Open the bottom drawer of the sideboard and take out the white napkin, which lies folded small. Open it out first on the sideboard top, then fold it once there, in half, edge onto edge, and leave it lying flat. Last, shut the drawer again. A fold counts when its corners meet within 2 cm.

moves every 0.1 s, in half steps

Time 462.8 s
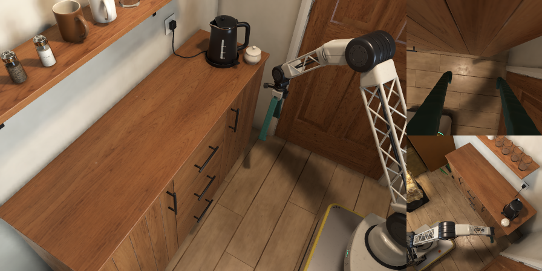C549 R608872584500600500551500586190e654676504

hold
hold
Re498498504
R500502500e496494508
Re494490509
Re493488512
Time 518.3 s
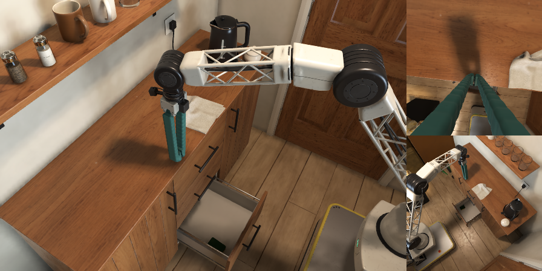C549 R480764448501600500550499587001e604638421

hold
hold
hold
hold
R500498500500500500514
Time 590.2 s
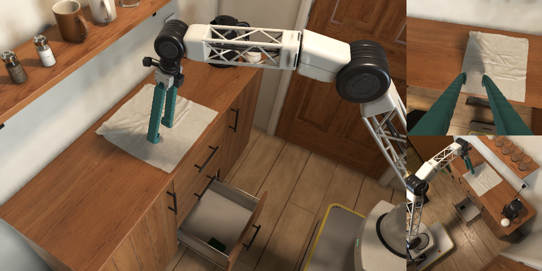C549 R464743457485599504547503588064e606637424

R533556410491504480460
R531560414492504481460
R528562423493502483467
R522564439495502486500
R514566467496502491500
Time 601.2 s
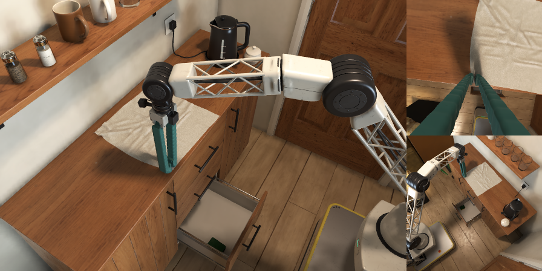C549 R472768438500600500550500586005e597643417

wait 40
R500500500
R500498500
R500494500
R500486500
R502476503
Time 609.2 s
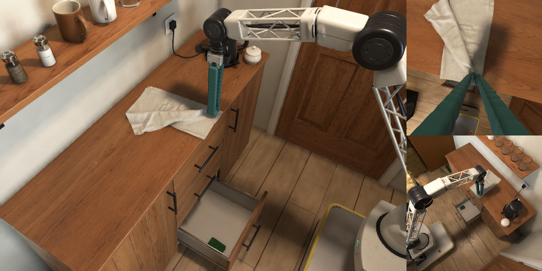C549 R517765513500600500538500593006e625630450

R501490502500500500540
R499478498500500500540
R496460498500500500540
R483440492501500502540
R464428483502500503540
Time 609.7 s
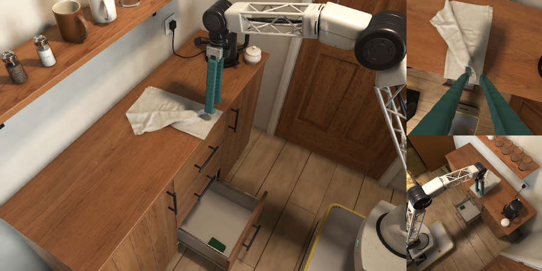C549 R515755512499600500538500593050e626629449

R439432471504502507540
R419444463505502511540
R409450458503502512540
R408452456505502514537
R408454456505502514500
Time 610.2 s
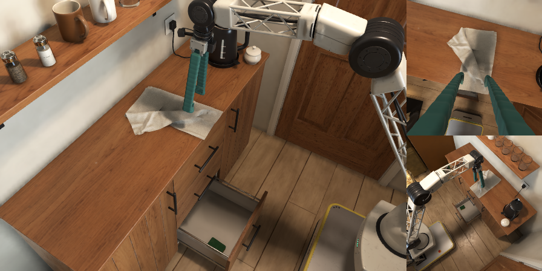C549 R493740501491599505539499592095e620631443

R408452456503502515500
R407454459503502515500
R409452458503504515500
R411452459501504516500
R416460462501502516500
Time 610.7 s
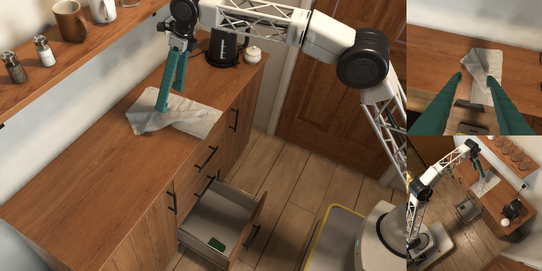C549 R469727490480598508542501591110e611636437

R438468472502502513500
R458476480500502510500
R479488490
hold
R500500500
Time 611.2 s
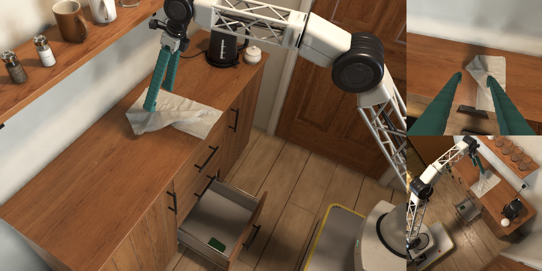C549 R461723487475596509543503590110e608638435

hold
hold
R490512500500496500460
R477526499501492497460
R460550498501488494460
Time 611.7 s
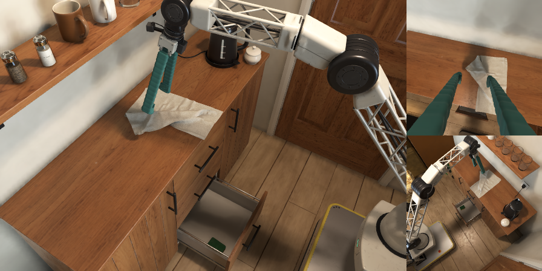C549 R458727486476597508539503592109e605640436

R449564496500486493500
R439576495500482493460
R435578496500482493460
R438574494499482496460
R442570493499484496460
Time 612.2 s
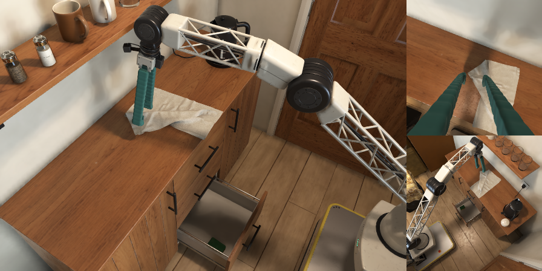C549 R442746485481598504525501597068e584664441

R452566496501486497460
R457576498501488497464
R474568498499492498500
R487564499
R498548501
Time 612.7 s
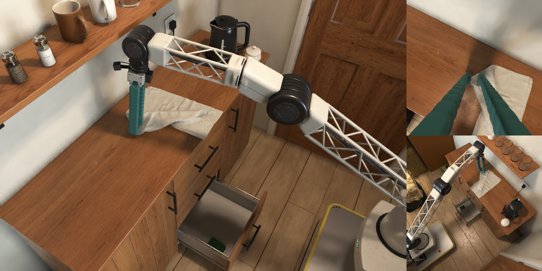C549 R434764484484599503517500598027e572681443

R500530500
R500518500
hold
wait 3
R500502500500500500473
hold
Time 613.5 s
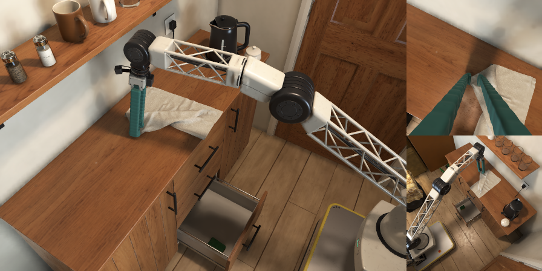C549 R434767484483599503518500598027e573679443

hold
hold
hold
hold
hold
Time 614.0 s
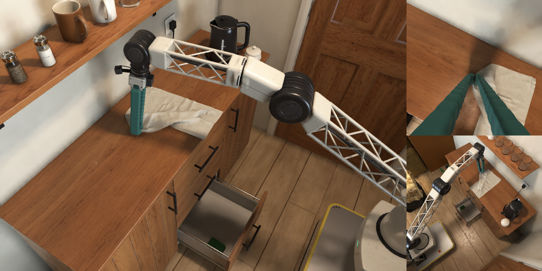C549 R434767484483599503517500598001e573679443

hold
hold
hold
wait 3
R501490512501498502500
R504476527501496504500
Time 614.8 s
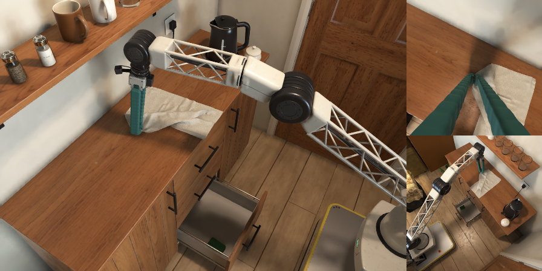C549 R434767485483599503517500599001e574679443

R506454544501492509500
R506436559502490513500
R508428572501488516500
R510428583501488516500
R511432587501486516500
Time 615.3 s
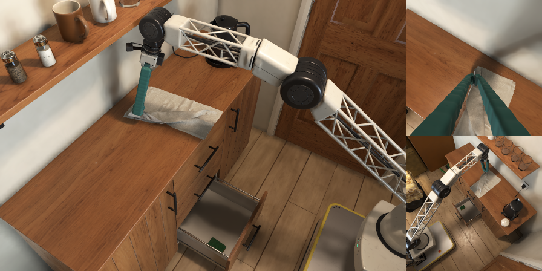C549 R436751502472596502508500600001e583670452

R508444586501486516500
R510466585501488516500
R510492578500488514500
R508512569501490512500
R506524559501492509500
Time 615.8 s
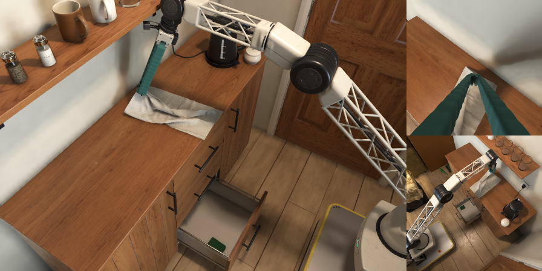C549 R439745523460592498496501600001e592666464

R508526550500492507500
R507528546500492507500
R506526542502494506500
R505520533501496504500
R502510518
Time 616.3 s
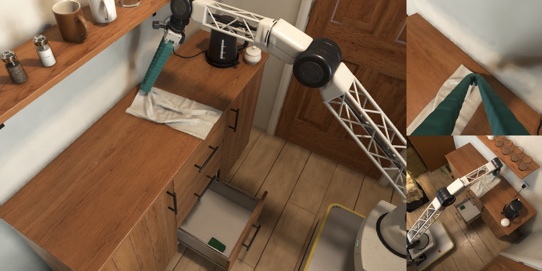C549 R440751534456589495490500599001e596667472

R501506509
hold
hold
hold
hold
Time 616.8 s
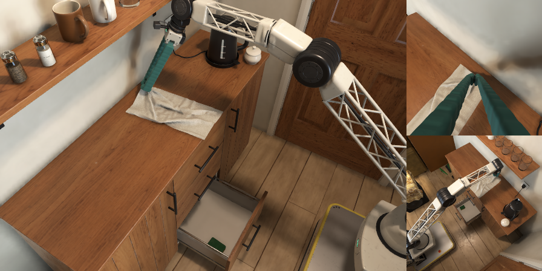C549 R440752535455589495490500599001e596667472

hold
hold
hold
hold
hold
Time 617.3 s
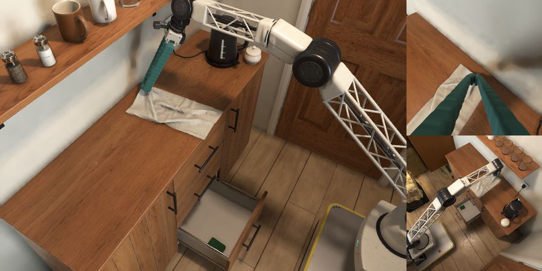C549 R440752535455589495490500599001e596667472

hold
hold
hold
hold
hold
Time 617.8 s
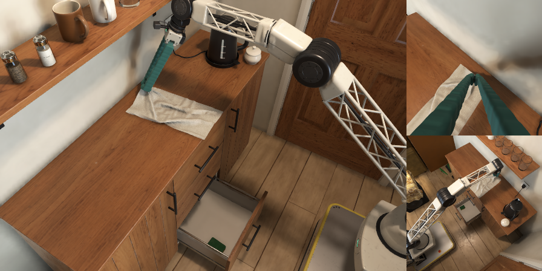C549 R440752535456589495490500599001e596667473

hold
hold
R501504509501498502500
R502512521499496503500
R504522534499496506500
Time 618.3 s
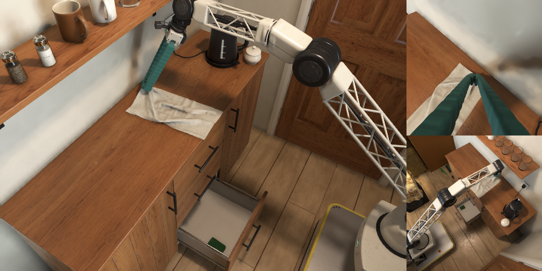C549 R441754538454589494488500599001e596668474

R502532542499494506500
R504532541499494506500
R504536534501494504500
R505528521501496504500
R502522513499496503500
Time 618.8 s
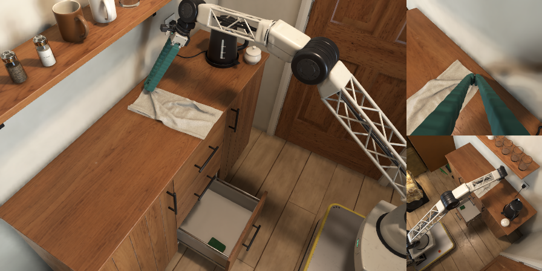C549 R441762547451587492483500599001e598671481

R501514509
hold
hold
hold
hold
hold
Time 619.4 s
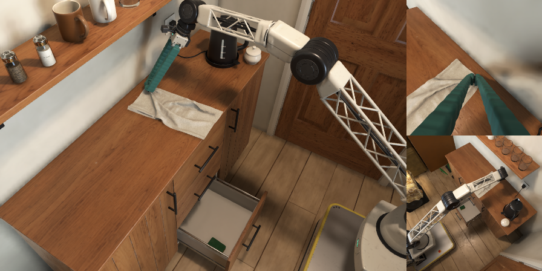C549 R441763547451587491482500598001e598672482

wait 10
R503498501500500500540
R503496501500500500540
R503494501500500500540
R503492501500500500540
R511482502500500500540
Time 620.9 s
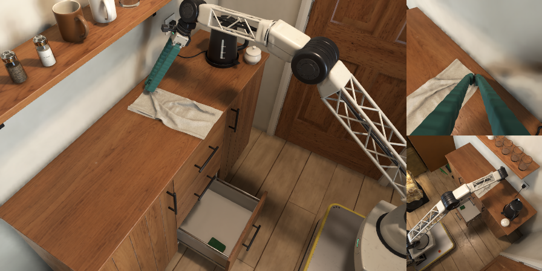C549 R442762548451587491482500598012e598672482

R518470502500500500540
R529452500501504497540
R539436493499508496540
R550430481497516492540
R556440469497526488540
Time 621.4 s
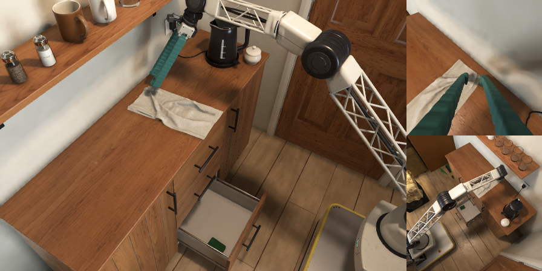C549 R451749546453588494489501599056e605661478

R556448457495532486540
R555450456497534485540
R554454459497532485540
R555454456498532487540
R556454457498534487538
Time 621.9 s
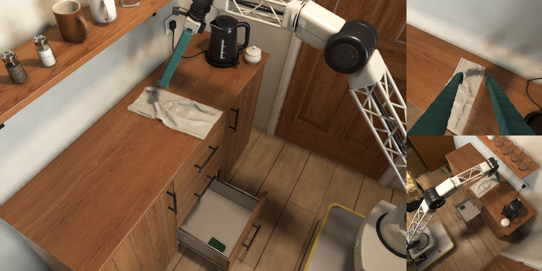C549 R465737535461592504519504598101e615643462

R553452454498534487500
R550458459501532487500
R547458463500528490500
R536468471500522493500
R526480482500516493500
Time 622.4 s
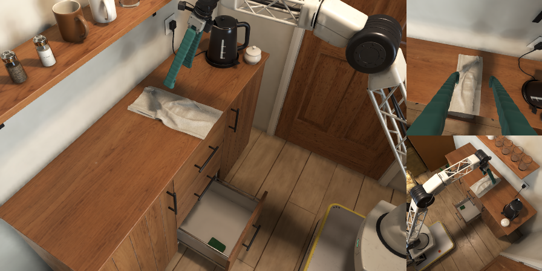C549 R478725525471595513545502589130e622632449

R512492489
hold
hold
hold
R500498500
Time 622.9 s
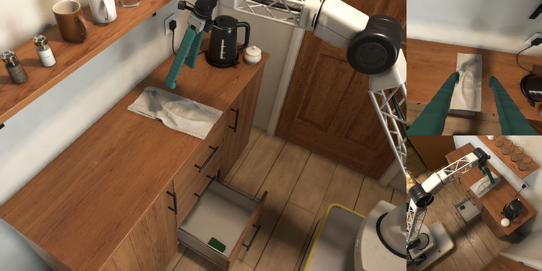C549 R480725524473595514548500588130e621632448

hold
hold
R500498500
hold
hold
hold
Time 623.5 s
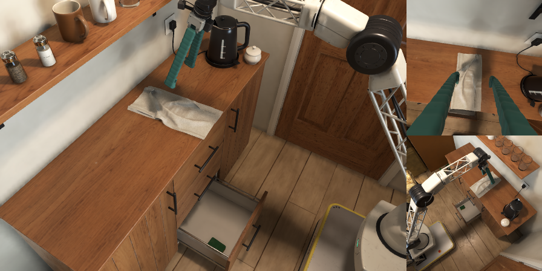C549 R480724524473595514548501588130e621633448

R514512495498500497460
R529526490496500493460
R552544484495498489460
R569556477494496485500
R581568474492496481500
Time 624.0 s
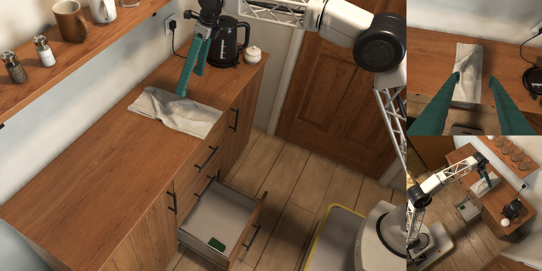C549 R492735520481598510547500588123e624630447

R585572472490498478460
R586572473490496478460
R583572473488496479460
R575572476489498481460
R563574482490498482460
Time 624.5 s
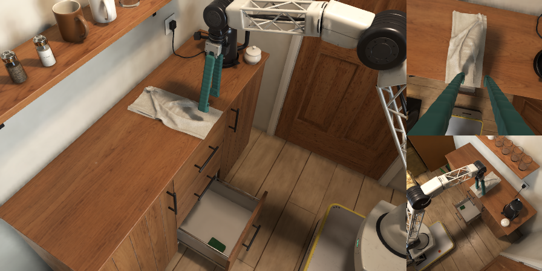C549 R513754513496600502544500590079e627629448

R539570490495498489466
R520564501
R512544511
R516526523499500498500
R519512528
